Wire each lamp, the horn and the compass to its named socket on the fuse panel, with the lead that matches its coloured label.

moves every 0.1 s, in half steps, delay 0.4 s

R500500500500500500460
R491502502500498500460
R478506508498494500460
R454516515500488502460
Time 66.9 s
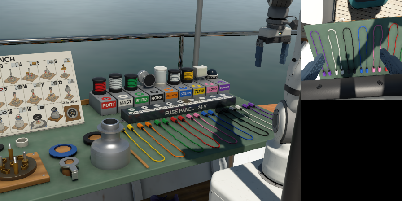C520 R609576560500600500412500452110e600491471

R429524524503486503460
R412530530515490505460
R403532534528500510460
R402532536535510516460
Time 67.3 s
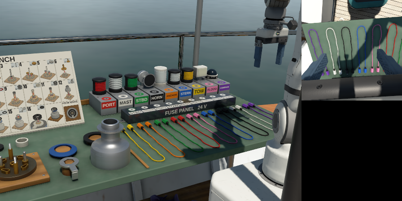C520 R606577561500600500414500450093e600491472

R402530536539514519500
R402530538536514522500
R400528536536514524500
R402526536528512522500
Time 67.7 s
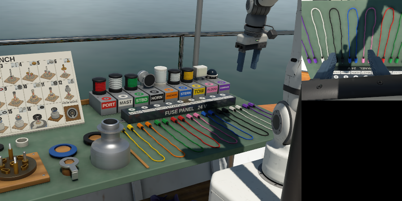C520 R588583568495599513416503446057e599492475

R405522535521504519500
R420516528512498513500
R443510518505496505500
R469504510502496502500
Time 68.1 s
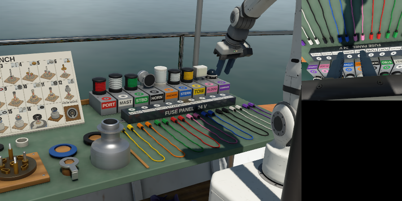C520 R567589575484591539410503456030e597492474

hold
R498500502
hold
hold
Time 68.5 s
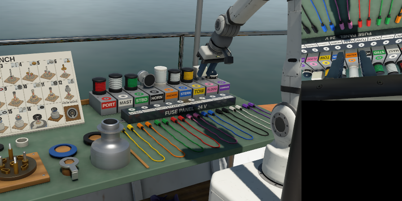C520 R553593581478587544411500455030e594493481

R496506499498498500500
R488518499496496499500
R473538502500496500500
R456556503508496502500
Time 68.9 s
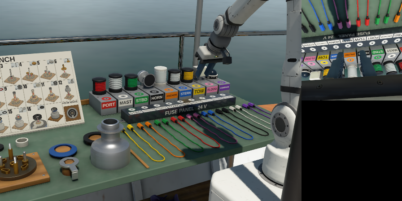C520 R552593581477587544411500455030e593493482

R449566501515498505500
R449566499523500509500
R453566502526500512500
R453568502526500514500
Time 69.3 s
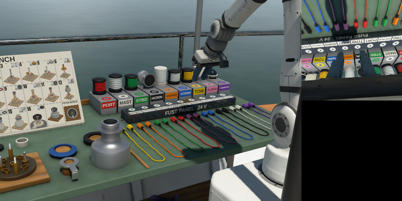C520 R548598582476587544412500453030e591493485

R456576505521500515500
R462582506516500512500
R474572509509500508500
R486554507502500502500
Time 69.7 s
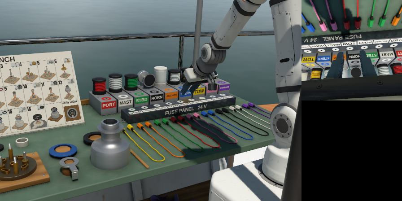C520 R538612582471577557412502452030e584497494

R495530505498498500500
hold
hold
hold
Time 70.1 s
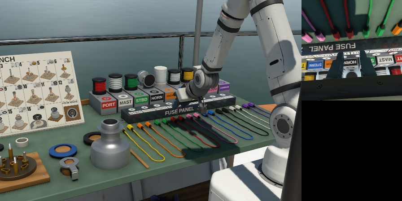C520 R531628584466569563412500452030e573505508

hold
hold
R496514509500502500495
R494528517
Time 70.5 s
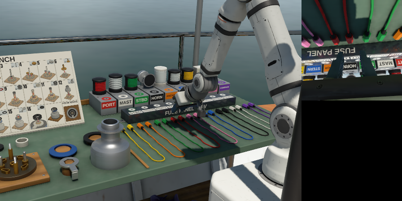C520 R530630584466570563412500452030e571507512

R491536523
R493534521
R495536515
R496536509
R497526503
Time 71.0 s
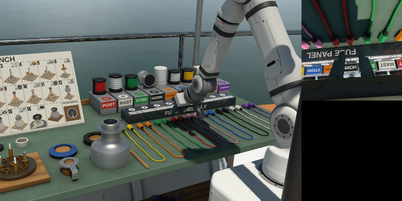C520 R530633586466570563412500452025e570509515

R500514500
hold
R502502500
R500500500498500500474
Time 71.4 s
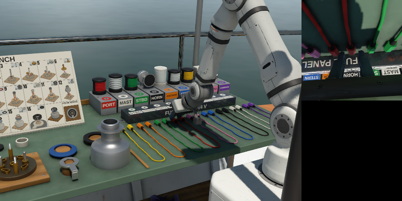C520 R528641590466570563412500452025e566515521

hold
hold
hold
hold
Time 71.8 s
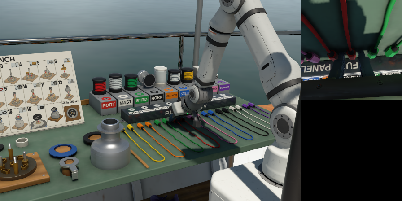C520 R528643590466570563412500452025e565516523

hold
hold
hold
R500482502504500501500
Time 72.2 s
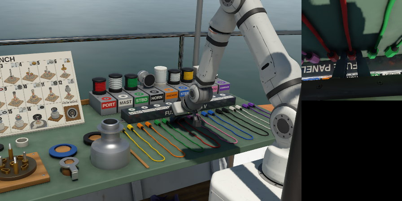C520 R528643590466571562412500452016e565516523

R497464503505504505500
R492444510499520516500
R484434519490536527500
R483442521480548535500
R484456519475556540500
R486468517472558543500
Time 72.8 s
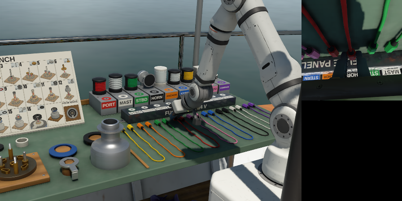C520 R528639590466569564412500453016e566514521

R484470517472556543500
R486472517470554545500
R484474519469554547500
R484478519469552549500
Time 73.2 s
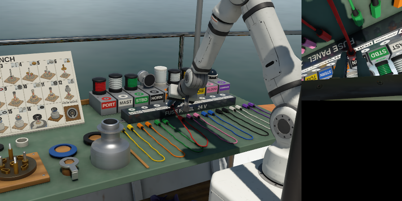C520 R525628594471569566405474485016e568509514

R484478517469552549500
R486480517469550549500
R484480517467550548500
R484484517467550550500
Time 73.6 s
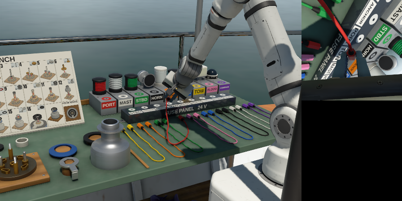C520 R522622598473574562421446530016e569508512

R484486517464550552500
R484486517464550554500
R484488517462550553500
R486492515462548553500
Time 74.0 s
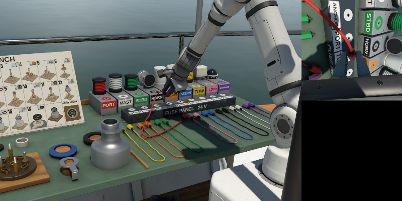C520 R519618602468577556462436567016e571508513

R487494514460548553500
R487498514460546551500
R487504514464542545500
R487512512475528531500
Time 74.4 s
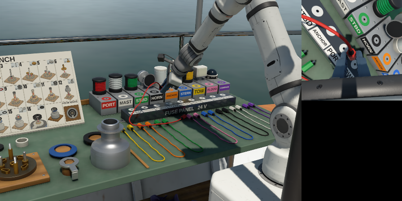C520 R515616605458576549513452587016e572509516

R490520510484514517500
R495516505492506507500
hold
hold
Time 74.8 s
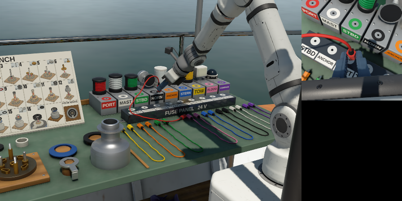C520 R513615608445571544554489584016e573511520

hold
hold
hold
R500522500
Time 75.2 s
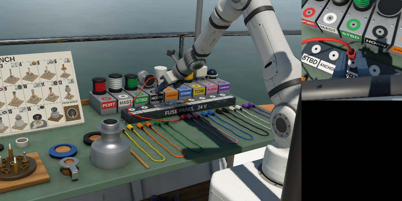C520 R511618609443570543560500580016e572514523

R500542500
R500548500
R502536500
R502524498
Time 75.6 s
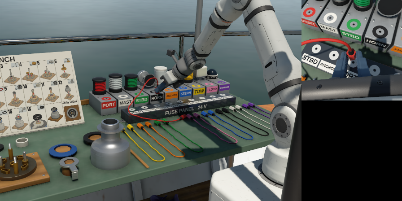C520 R511618609443570543560499580016e572514523

R500520498
R500516500
R500514500
R500516500
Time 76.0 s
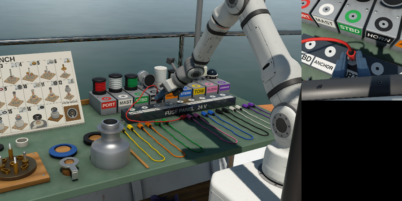C520 R511627610443570543560499580016e570518527

R500522502
R500526502498500498500
R500530502
hold
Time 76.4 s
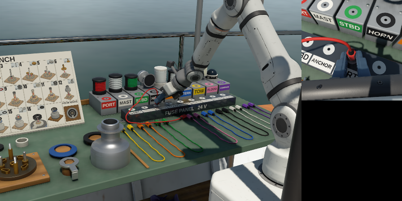C520 R511630609443570543559499580016e570519529

hold
R500510500
R500498500
R500496500498500498500
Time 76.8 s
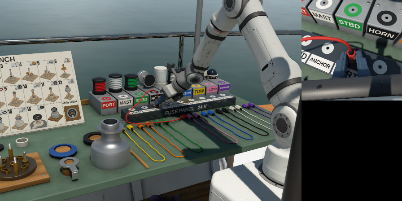C520 R511632609442569543559500580016e569521530

hold
hold
R502496500500500500512
hold
